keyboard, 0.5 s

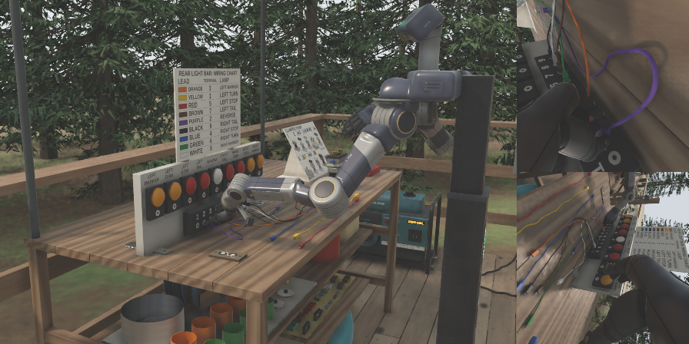R 408 267 2143, -63 71 32, -46 0 -89, 96, tips 15 -12 123, 21 106 124, 4 106 125, -13 107 122, -28 104 102. L -158 517 1618, -77 59 22, -44 -26 -86, 0, tips 8 -35 123, 17 -56 125, 7 -45 62, -10 -43 56, -22 -42 51. Base. Camera 556, 0 20 98, 100 0 0

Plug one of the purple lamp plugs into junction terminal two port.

L> d2 r3 w3 x1
